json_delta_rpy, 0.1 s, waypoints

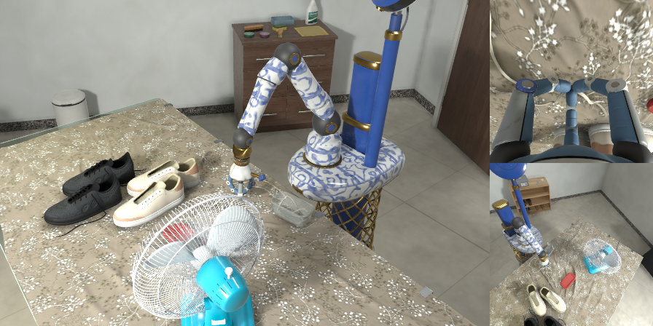R 443 -52 48, 4 -1 -100, 99 -14 4, 4, tips 0 -10 133, 9 6 133, -8 5 134. Camera 1308 1118 1154, -50 -67 -55, -80 60 0

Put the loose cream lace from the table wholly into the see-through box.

{"arm": {"position": {"x": 0.6, "y": 0.0, "z": 42.8}, "rotation": {"roll": 0.0, "pitch": -2.9, "yaw": -1.0}, "grip": 0.00, "thumb": {"thumb_x": 0.0, "thumb_y": 7.7, "thumb_z": -5.1}, "index": {"index_x": -9.5, "index_y": -5.9, "index_z": -7.0}, "middle": {"middle_x": 9.8, "middle_y": -6.0, "middle_z": -7.2}}}
